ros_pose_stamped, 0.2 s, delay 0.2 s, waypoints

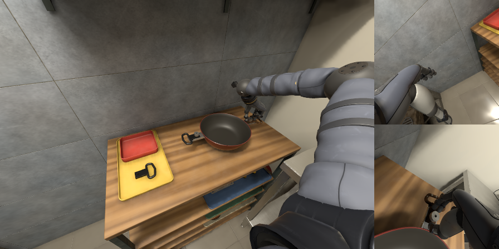R 498 -615 93, 0 0 -100, -18 -98 0, 31, tips 14 24 124, 24 70 125, 6 70 125, -10 41 66, -21 39 59. L 351 447 256, 0 0 -100, -100 0 0, 96, tips 15 12 123, 21 -106 124, 4 -106 125, -13 -107 122, -28 -104 102. Base. Head -27 39. Camera 127 -38 528, 69 -35 -63, -45 -89 0
right_pose: {position: {x: 0.4978, y: -0.6153, z: 0.0932}, orientation: {x: 0.996, y: -0.088, z: -0.001, w: 0.000}}
right_gripper: {position: 0.0311}
right_thumb: {thumb_x: 0.0144, thumb_y: 0.0240, thumb_z: 0.1241}
right_index: {index_x: 0.0237, index_y: 0.0699, index_z: 0.1254}
right_middle: {middle_x: 0.0065, middle_y: 0.0702, middle_z: 0.1248}
right_ring: {ring_x: -0.0097, ring_y: 0.0408, ring_z: 0.0655}
right_little: {little_x: -0.0215, little_y: 0.0391, little_z: 0.0594}
left_pose: {position: {x: 0.3513, y: 0.4474, z: 0.2563}, orientation: {x: 0.707, y: -0.707, z: 0.000, w: 0.000}}
left_gripper: {position: 0.0960}
left_thumb: {thumb_x: 0.0150, thumb_y: 0.0120, thumb_z: 0.1231}
left_index: {index_x: 0.0211, index_y: -0.1057, index_z: 0.1242}
left_middle: {middle_x: 0.0040, middle_y: -0.1062, middle_z: 0.1253}
left_ring: {ring_x: -0.0126, ring_y: -0.1069, ring_z: 0.1215}
left_little: {little_x: -0.0282, little_y: -0.1044, little_z: 0.1022}
base: {forward: 0.0000, left: 0.0000, turn_left: 0.000}
head: {pan: -0.470, tilt: 0.681}

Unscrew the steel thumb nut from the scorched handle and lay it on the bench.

right_pose: {position: {x: 0.4982, y: -0.6157, z: 0.0927}, orientation: {x: 0.934, y: -0.357, z: -0.001, w: 0.001}}
right_gripper: {position: 0.0225}
right_thumb: {thumb_x: 0.0154, thumb_y: 0.0280, thumb_z: 0.1241}
right_index: {index_x: 0.0237, index_y: 0.0649, index_z: 0.1254}
right_middle: {middle_x: 0.0065, middle_y: 0.0662, middle_z: 0.1248}
right_ring: {ring_x: -0.0097, ring_y: 0.0407, ring_z: 0.0656}
right_little: {little_x: -0.0211, little_y: 0.0384, little_z: 0.0588}
left_pose: {position: {x: 0.3511, y: 0.4470, z: 0.2567}, orientation: {x: 0.707, y: -0.707, z: 0.000, w: 0.001}}
base: {forward: 0.0001, left: 0.0000, turn_left: 0.000}
